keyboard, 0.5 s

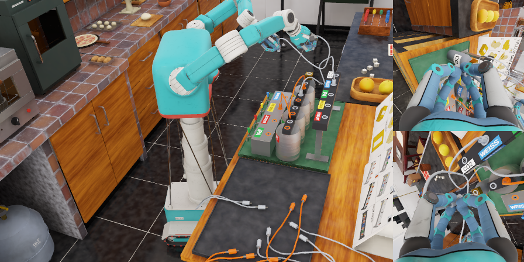R 409 771 1582, 61 74 28, -78 50 37, 6, tips 0 -14 121, 5 0 115, 0 5 116, -15 0 121. L 306 888 1841, 67 69 -28, 72 -54 43, 5, tips 0 13 121, 3 0 116, 0 -5 116, -15 0 121. Base. Camera 1138, -7 59 80, 99 11 0

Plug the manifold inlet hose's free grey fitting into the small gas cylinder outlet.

R> d91 f67 w14 e2 x6 thumb 0 8 -11 index -10 0 -15 middle 0 -10 -15 ring 8 1 -17 L> f1 x5
